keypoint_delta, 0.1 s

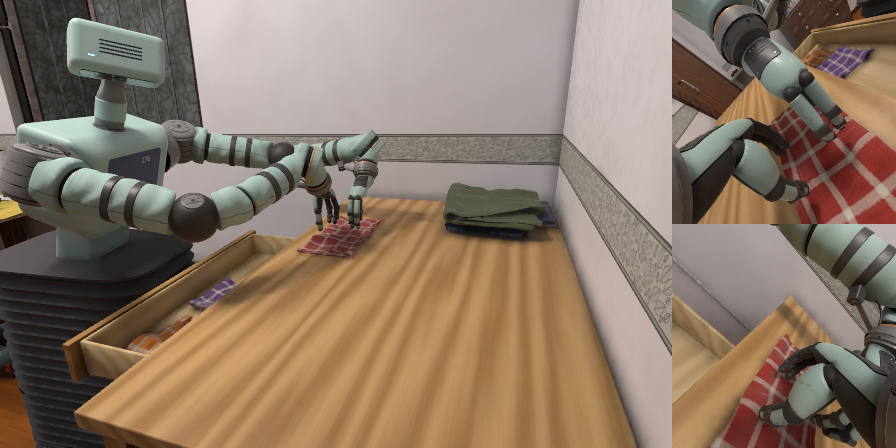R -40 339 1043, 0 100 1, 44 -1 90, 48, tips 12 9 104, 18 69 105, 3 70 105. L 40 338 1047, -1 100 -1, 26 2 97, 48, tips 12 -9 104, 18 -69 105, 3 -70 105. Base. Camera 1160, -1 31 95, 100 4 0

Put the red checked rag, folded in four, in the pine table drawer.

R505514512504501494498500506t500500500i500500500m500500500 L497515487506500501493499496t500500500i500500500m500500500
